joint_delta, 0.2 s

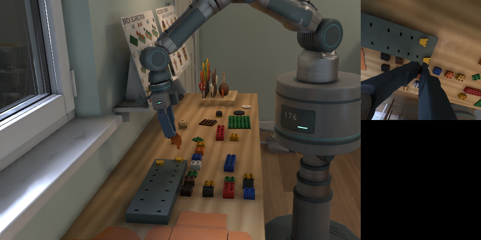R joints 14 57 70 7 60 -147, 673 -135 130, -10 13 -99, -78 -62 0, 5. Torso joints 193. Base. Camera 1433 776 569, -63 -71 -31, -74 67 -4

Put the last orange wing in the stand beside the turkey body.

R517439581499487488495 B500500500
